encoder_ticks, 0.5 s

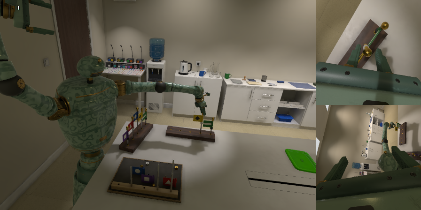R joints 153 42 -35 62 -94 126 -154, 207 -246 894, 25 95 -21, 46 -31 -84, 110. L joints 96 56 -88 34 103 -84 -127, 571 679 230, 22 27 -94, 76 -65 -1, 37. Torso joints 310. Base. Camera 1088 -682 901, -53 75 -40, 80 59 3
3790,2524,1647,2750,975,3487,292,110,3136,2687,1052,2432,3220,1094,605,37,310,0,0,2048

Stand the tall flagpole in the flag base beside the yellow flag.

3793,2523,1645,2745,974,3489,289,110,3214,2724,1015,2559,3230,1038,672,36,308,0,0,2048
